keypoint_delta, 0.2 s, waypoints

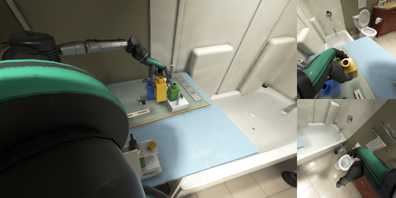R 584 46 -138, 0 100 0, 76 0 65, 96, tips 15 -12 123, 21 106 124, 4 106 125, -13 107 122, -28 104 102. L 51 356 487, 13 90 -41, -97 3 -24, 46, tips 15 -15 124, 23 -76 125, 7 -76 125, -10 -42 57, -22 -42 52. Base. Head 50 42. Camera 558, -2 68 73, 100 2 0

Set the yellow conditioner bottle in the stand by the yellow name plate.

R500500501 L507468530521499500492498495t501483498i499509499m500509498r499499499l500500500 B500500500 E499499
